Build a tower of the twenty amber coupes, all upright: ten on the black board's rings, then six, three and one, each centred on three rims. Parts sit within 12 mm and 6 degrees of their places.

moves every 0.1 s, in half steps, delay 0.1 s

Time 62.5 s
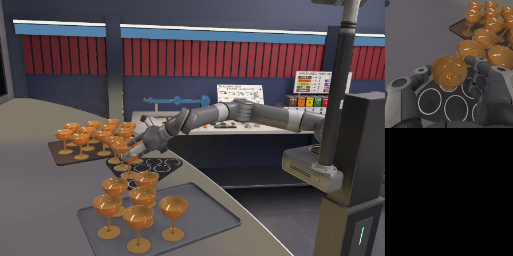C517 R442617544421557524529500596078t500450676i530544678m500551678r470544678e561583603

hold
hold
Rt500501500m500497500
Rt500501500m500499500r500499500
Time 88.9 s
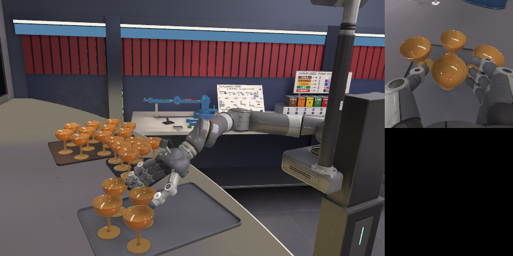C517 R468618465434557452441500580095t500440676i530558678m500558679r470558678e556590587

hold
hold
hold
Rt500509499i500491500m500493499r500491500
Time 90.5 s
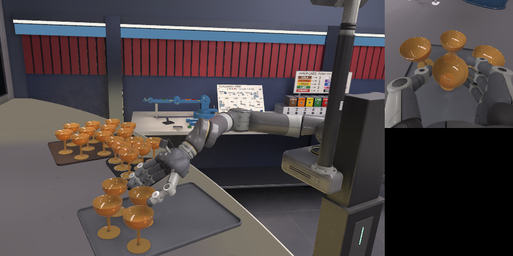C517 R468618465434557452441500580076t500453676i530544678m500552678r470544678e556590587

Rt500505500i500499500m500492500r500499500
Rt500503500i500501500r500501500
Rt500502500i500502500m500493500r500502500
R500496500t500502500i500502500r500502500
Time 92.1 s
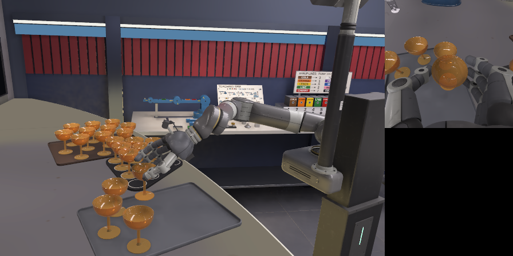C517 R466608492420558485483501599077t500451676i530545678m500551678r470545678e558578593

R492500569503538500500i500501500m500495500r500501500e501478492
R489502581502536499500t500502500e504480502
R486504594500534500500m500496500e509484518
R484504595500528500500e511490527
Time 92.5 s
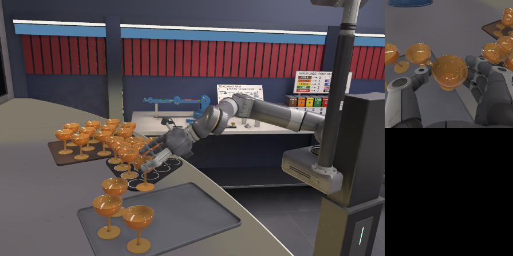C517 R464609510418557507510501600077t500451676i530546678m500551678r470546678e560574595

R486506584502518499500t500503500m500495500e511498532
R484508562502512499500t500504499i500499500m500494499e509502526
R482512539r500499500
R486510518
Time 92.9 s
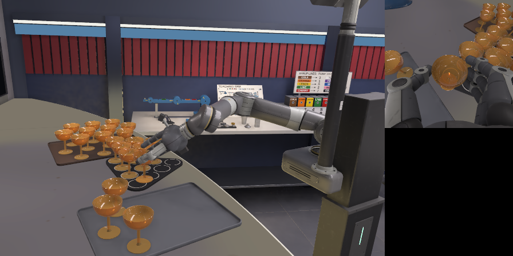C517 R460611524420558515519500598077t500451676i530546678m500551678r470546678e562575601

R495504506500502500500m500495500
Rt500503500
Rm500496500r500501500
Rt500502500i500501500
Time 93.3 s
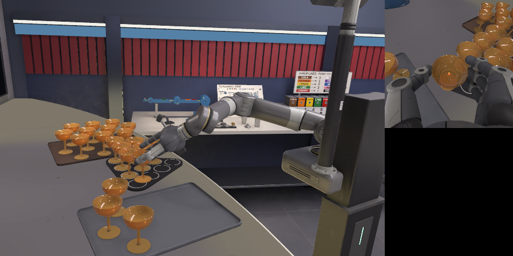C517 R459611525420558516520500598077t500451676i530545678m500551678r470545678e562575601

hold
hold
R484510502t500503500
R468520504503500500500i500499500m500494500
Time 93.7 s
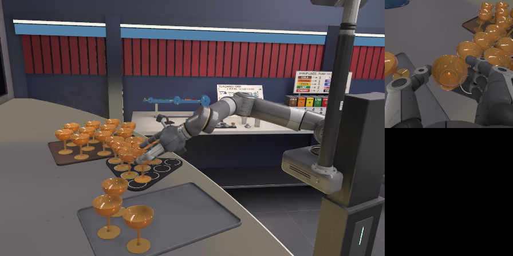C517 R458612525420558516520500598077t500451676i530546678m500551678r470546678e561575600

R472522503t500504500r500499500
R486518501
R495512504498500501500m500495500e497514500
R497510502e498512501
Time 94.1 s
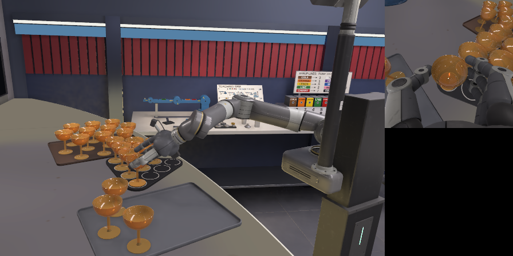C517 R453616526420558517520499598077t500451676i530545678m500551678r470545678e560578598

R500506500t500503500e500510503
R502502499m500496500r500501500e499502498
Ri500501500
hold
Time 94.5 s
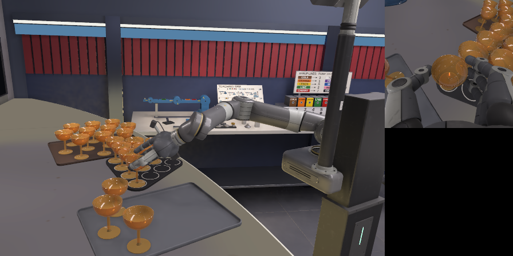C517 R453617526420557517520500598077t500451676i530545678m500551678r470546678e560579598

hold
Rt500501500m500498500
Rt500499500i500499500m500499500
Rt500498500i500501500m500502500r500501500
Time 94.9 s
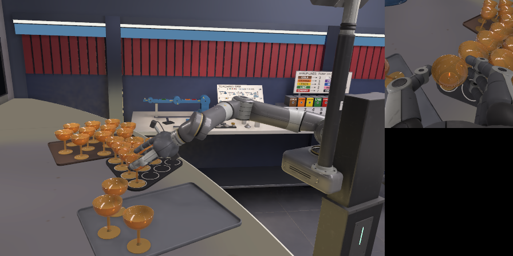C517 R453617526420557517520500598078t500450676i530546678m500551678r470546678e560579598

Rt500497500i500503500m500503500r500503500
R501498502t500496500i500505500m500504500r500505500
Rt500494500i500508500m500505500r500508500
R507496500m500502500
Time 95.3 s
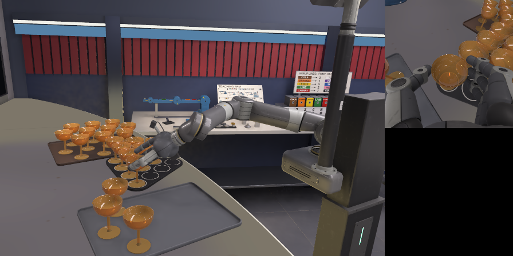C517 R453617526420558517520500598085t500447676i530550678m500555678r470550678e560579599

R515494496m500499500
R527488492
R542482488
R561476481500492500500e511484522
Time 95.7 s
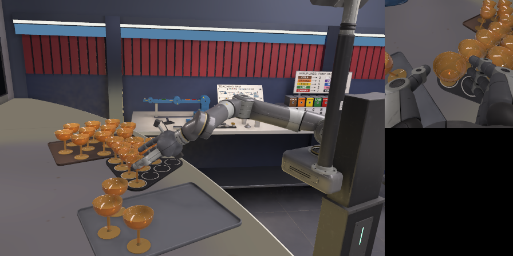C517 R459615524420557516520500598088t500444676i530554678m500555678r470554678e561576600

R572474473500484500500e517490535
R572476463500474500500e517488532
R561478451502468499500e515496529
R532478440500464497500e505508514
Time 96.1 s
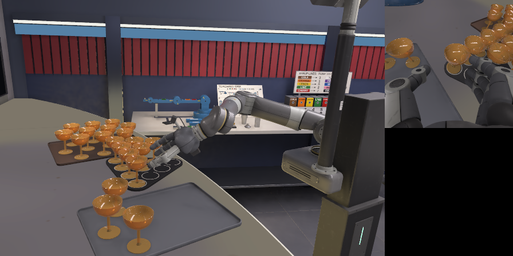C517 R474609516418557502502499600088t500444676i530554678m500554678r470554678e565574607

R500478434499464498500e496516498
R476482435500464500500e491526492
R461484439500464500500e489534488
R451486442497464500500
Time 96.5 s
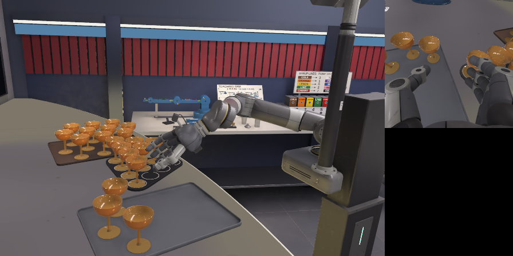C517 R471605501421558480475499597088t500443676i530554678m500554678r470554678e563579605

R445488444498464501500
R444492450498466501500e484528469
R446496456498472501500e483528465
R457504470497482502500e488526474
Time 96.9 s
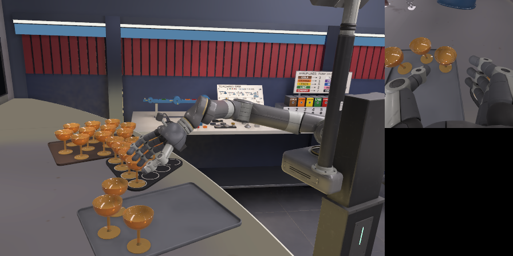C517 R459604489428559462453499588088t500443676i530554678m500554678r470554678e559583598

R473506481497490502500e492520483
R486504491498494501500
hold
R500502500
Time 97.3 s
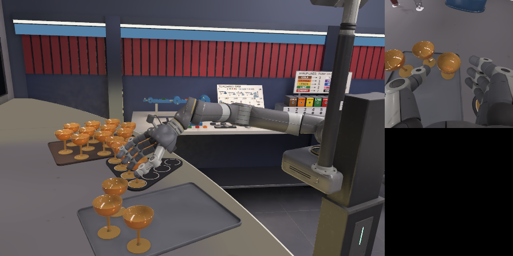C517 R455605486430558458448500585088t500443676i530554678m500554678r470554678e558586595

hold
hold
hold
R484522489t500496500i500504500m500504500r500504500
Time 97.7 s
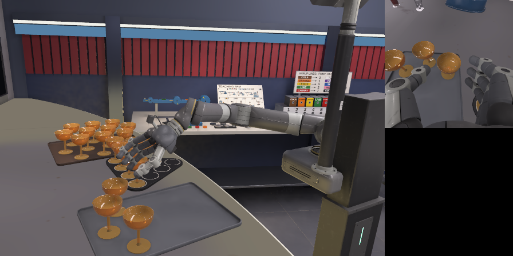C517 R455605486430558458448500586088t500443676i530554678m500554678r470554678e558586595

R467544480
R461554475i500504500
R464550479r500502500e490532467
R477536487e495530476
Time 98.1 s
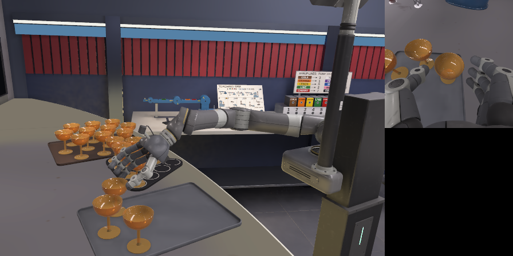C517 R448616482430558458448500585094t500440676i530558678m500558678r470558678e556591588

R487520493
R495508496
R499500498
hold
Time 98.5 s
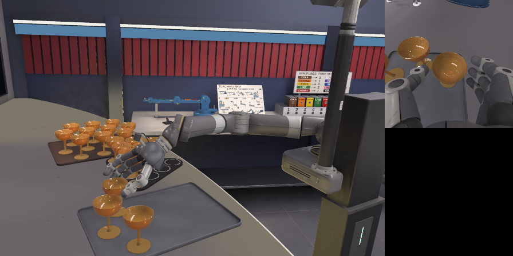C517 R446618481430558458448500585095t500440676i530558678m500558678r470558678e556593586

hold
hold
hold
hold
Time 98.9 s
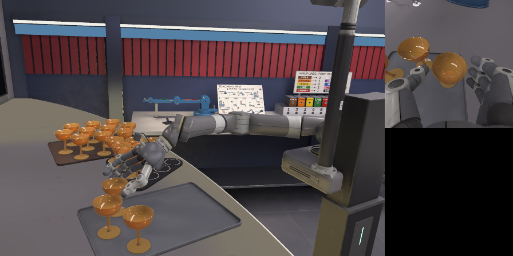C517 R446618481430558458448500586095t500440676i530558678m500558678r470558678e556593586

R501498502
hold
hold
hold
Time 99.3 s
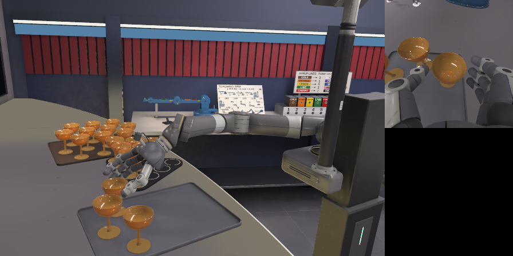C517 R446618481430558458448500586095t500440676i530558678m500558678r470558678e556593586

Rt500509500i500492500m500492500r500491500
Rt500512500i500488500m500488500r500488500
Ri500488500r500488500
Rt500504500i500498500m500498500r500498500
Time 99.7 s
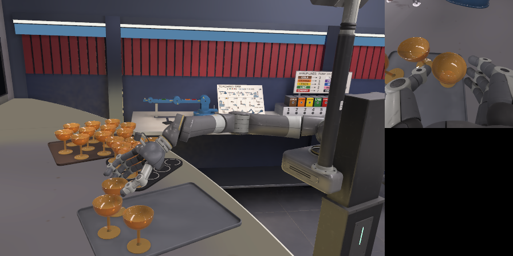C517 R446618481430558458448500586077t500449676i530549678m500549678r470548678e556593586

Rt500511499i500495500m500495500r500495500
Rt500518497i500493499m500491499r500492499
Rt500519497i500491499m500489499r500491499
Rt500517497i500491499m500485498r500491499
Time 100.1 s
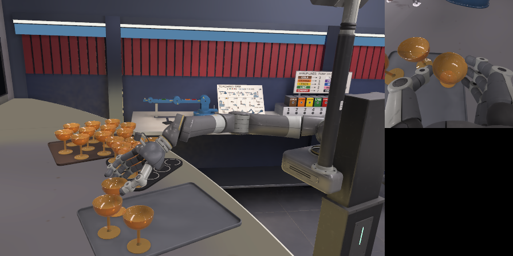C517 R446618481430558458448500586073t500456675i530542677m500551678r470541677e556593586

Rt500510499i500495500m500485499r500495500
Rt500505499i500499500m500486499r500499500
Rt500503500i500502501m500488500r500502501
Rt500502500i500504501r500504501
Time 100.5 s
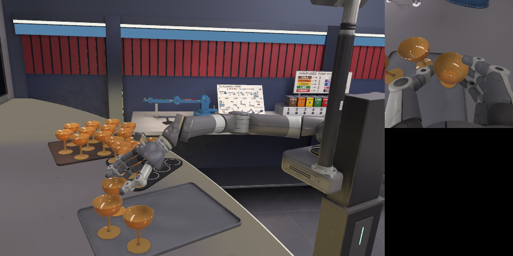C517 R446618481430558458448500586073t500455676i530538677m500552678r470538677e556593586

Rt500502500m500490499
Rt500502500i500503500m500491499r500503500
R502496499t500502500m500492499
R503490500498500501500t500502500i500502500r500502500
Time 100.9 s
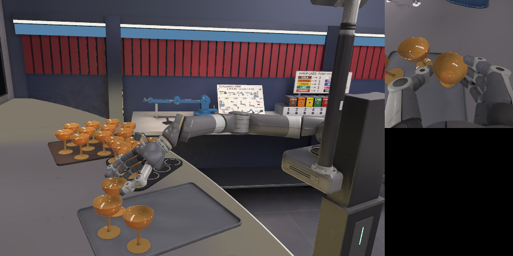C517 R446618481430558458448500586074t500453676i530542678m500550678r470541678e556593586

R510480507
R521470517m500494500
R535464529500502500500r500501500
R550462540t500502500e516484553
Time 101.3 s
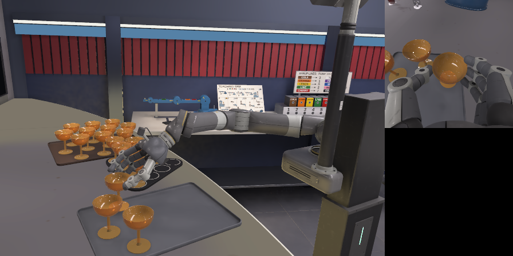C517 R450612484429557458449500586074t500452676i530543678m500550678r470542678e557590592

R561464554502504499500i500501500e524484567
R567470565502506499500e531484577
R569476571500508500500e534478575
R565482576499512498500e539478574
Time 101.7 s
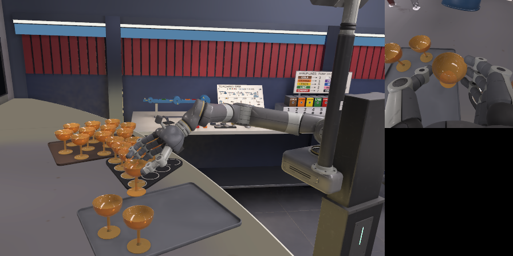C517 R465605498427556461453500588074t500452676i530543678m500549679r470543678e564586608

R559488581500516497500e541484570
R553494586502518499500e543484566
R542504591502522499500e543484560
R532510594500528497500e540480550
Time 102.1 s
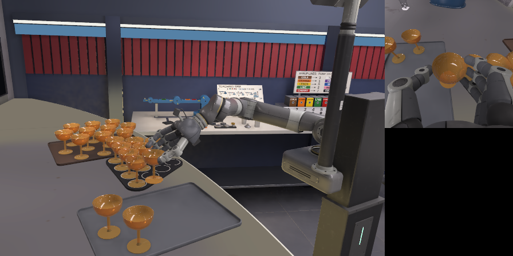C517 R476604517422556472466500594074t500452676i530543678m500549679r470543678e573583623

R520514595500530497500e536482541
R507518598502532499500e531490534
R492518592502530499500e521492521
R479518574502526499500e511496512
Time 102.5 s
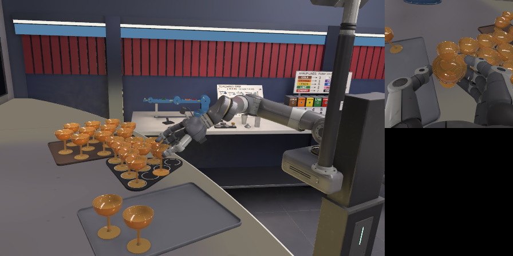C517 R478607538418557490488500599074t500452676i530543678m500549679r470543678e580581632

R472518552502520499500
R473516528502512499500
R481512512500508500500
hold
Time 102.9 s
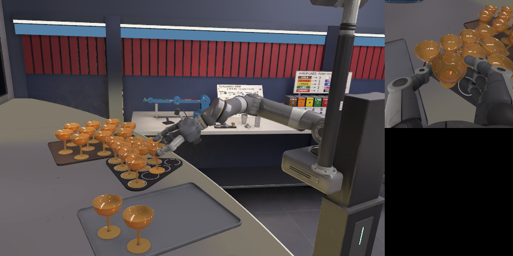C517 R472611546418557499498500600074t500452676i530543678m500549679r470543678e580581631

hold
hold
hold
hold
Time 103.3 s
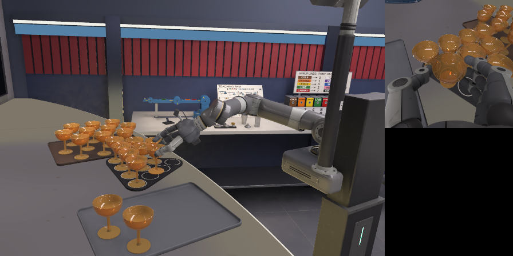C517 R472611546418557499499500600074t500452676i530543678m500549679r470543678e580581631

R486508501
R472516499501498502500e488524491
R473522498
R486522501500500500500
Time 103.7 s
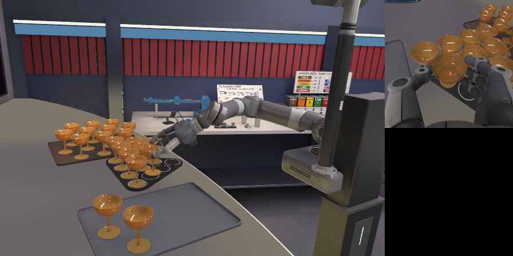C517 R468614545418557499498500600074t500452676i530543678m500549679r470543678e578585629

R494514502
R498510501
R500506500
hold
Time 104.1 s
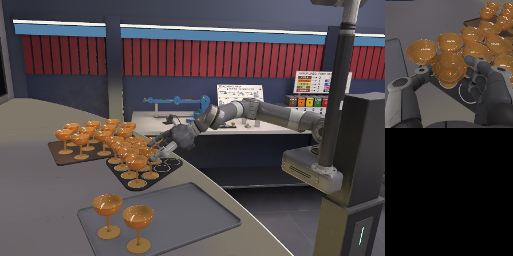C517 R467617546418557499498500600074t500452676i530543678m500549679r470543678e578586629

hold
hold
hold
Rt500501500m500497500
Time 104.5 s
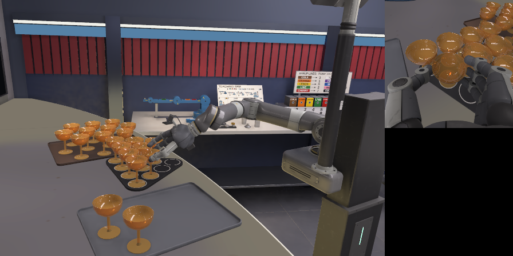C517 R467617546418557499498500600074t500452676i530543678m500549679r470543678e578586629

Rt500501500m500499500
Rt500498500i500502500m500502500r500502500
Rt500497500i500503500m500503500r500503500
Rt500495500i500505500m500504500r500505500
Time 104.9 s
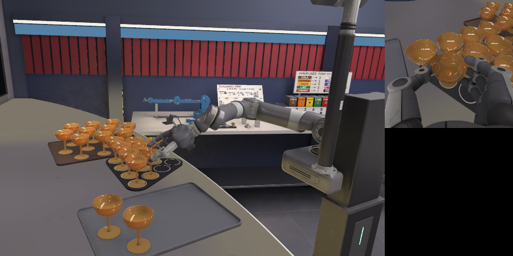C517 R467617546418557499498500600077t500450676i530544678m500551679r470544678e578586629

R500498500t500492500i500510500m500507500r500511500
R506496501t500494500m500504500
R514492499499500498500m500501499
R528486494
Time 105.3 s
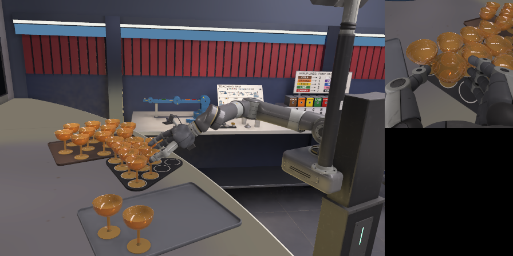C517 R468616546418557499498500600088t500444676i530553678m500556679r470554678e578585630

R540480487e508484507
R551474468502496499500e503480500
R554476446502492499500e494474489
R543478422500488500500e482478476
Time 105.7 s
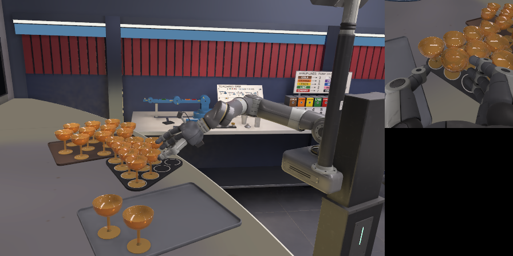C517 R479611539418557496495500600088t500444676i530554678m500555678r470554678e579581630

R531482406500484500500e471482462
R521486399502482499500e465488454
R512488397500480500500e463496448
R507488397500478500500e465500451
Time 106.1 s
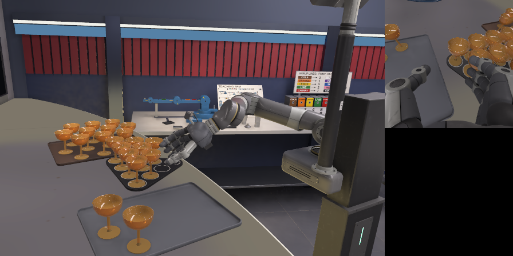C517 R484608517419557485482500598088t500443676i530554678m500555678r470554678e571578620

R502490398500476500500e467504450
R500492397499476498500e467510447
R498492398498476501500e469514446
R497490397498476501500e470512440
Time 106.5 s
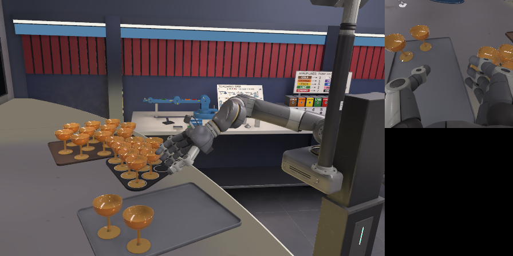C517 R484606493423558472465499594088t500443676i530554678m500555678r470554678e564579607

R497490397498476501500e472512441
R495492398498476501500e474510437
R492494398498478501500e476510433
R492494398498480501500e478510429
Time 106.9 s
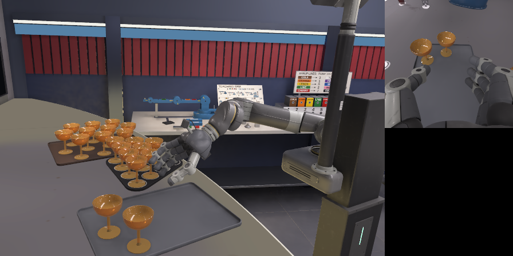C517 R483604470430558459449499586088t500443676i530554678m500555678r470554678e558580592

R494494399498480501500e480510425
R492496410498484501500e485508431
R490500427498488501500e488512438
R490504450498492501500
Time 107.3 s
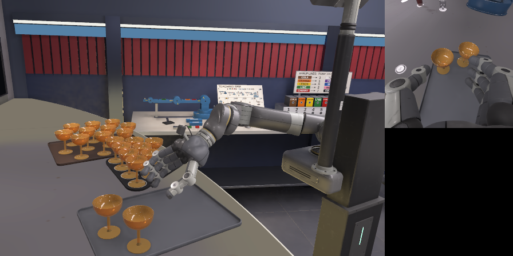C517 R481603449435558451439500579088t500443676i530554678m500555678r470554678e554582576

R490508470498496501500
R493506488498498501500
R498502497
hold
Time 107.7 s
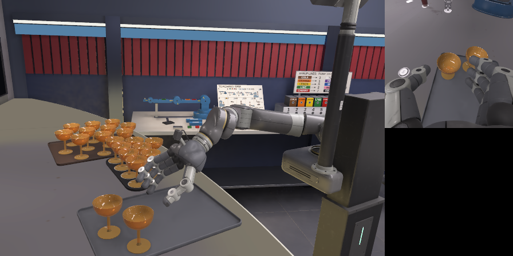C517 R480605445436557449438500578088t500443676i530554678m500555678r470554678e554583573

hold
hold
R484524489t500496499i500504500m500504500r500504500
R469546476
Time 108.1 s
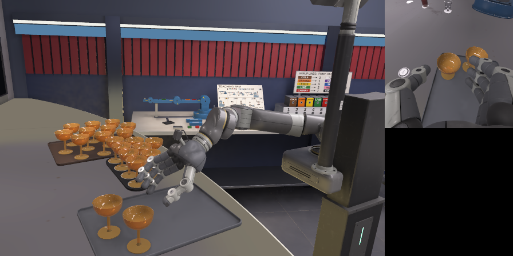C517 R479606444436557449438500578089t500443676i530555678m500555678r470555678e554584572

R463556471i500504500e497536467
R469550476t500498500e497536467
R478536484
R487518490
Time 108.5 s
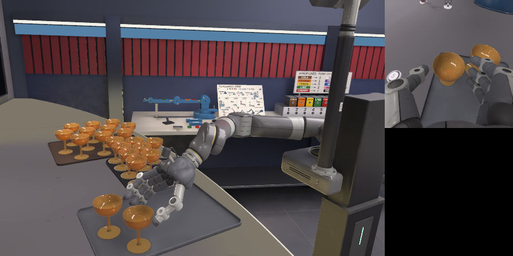C517 R471617439436558449438500578095t500439676i530558678m500558678r470558678e553590565

R495508496
hold
hold
hold
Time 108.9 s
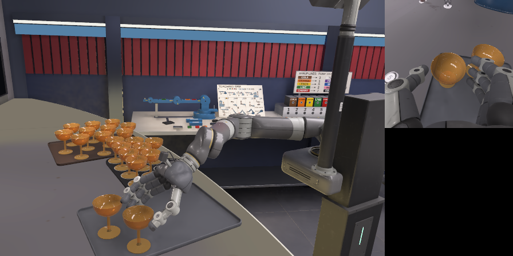C517 R471618438436557449438500578096t500439676i530558678m500558678r470558678e553591564

hold
Rt500510500i500491500m500491500r500491500
Rt500513500i500488500m500487500r500488500
Rt500506500i500495500m500495500r500495500
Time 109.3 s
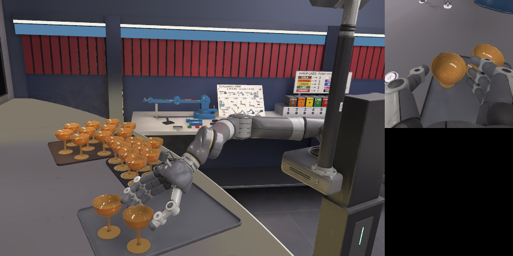C517 R471618438436557449438500578083t500445676i530552678m500552678r470552678e553591564

Rt500505500i500498500m500498500r500498500
Rt500512499i500495500m500494500r500495500
Rt500520497i500490499m500489499r500489499
Rt500519497i500490499m500488499
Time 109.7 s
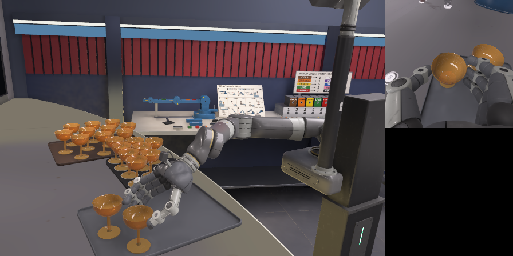C517 R471618438436557449438500578074t500453676i530546678m500550678r470545678e553591564

Rt500518497i500490499m500483498r500490499
Rt500511499i500495500m500484499r500495500
Rt500506499i500499500m500485499r500499500
Rt500504500i500502501m500487500r500502501
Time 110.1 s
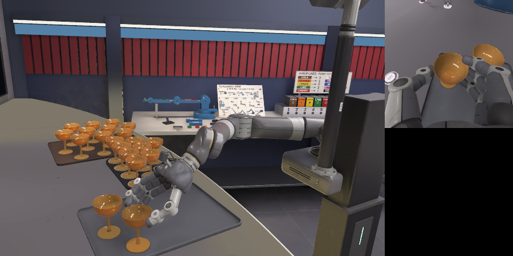C517 R471618438436557449438500578074t500456675i530538677m500553678r470537677e553591564

Rt500502500i500504501m500488500r500503501
Rt500502500m500489499r500504500
Rt500502500i500503500m500490499r500503500
R502496499t500502500r500503500
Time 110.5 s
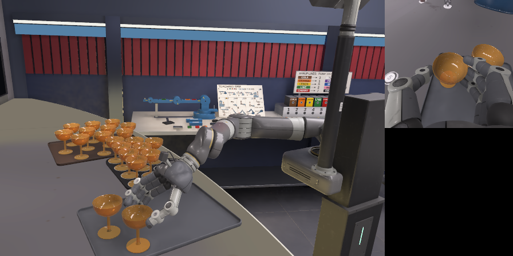C517 R471618438436557449438500578075t500453676i530541678m500551678r470541678e553591564

R503490500499498498500t500502500i500502500m500492500
R507480510
R515472523500500500500
R526468543500504500500i500501500
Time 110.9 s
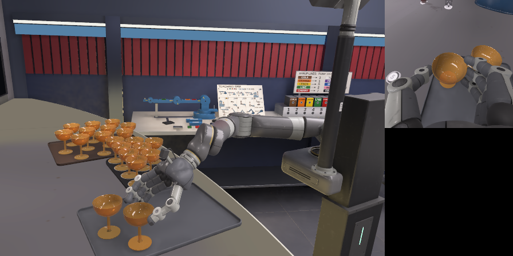C517 R472615441436557448437500578075t500451676i530543678m500550679r470543678e553589567

R534468562500508500500t500503500r500501500e506482564
R538474579502514499500m500494499e509484571
R539480591502520499500e512478572
R537484598502522499500m500493499e517470575
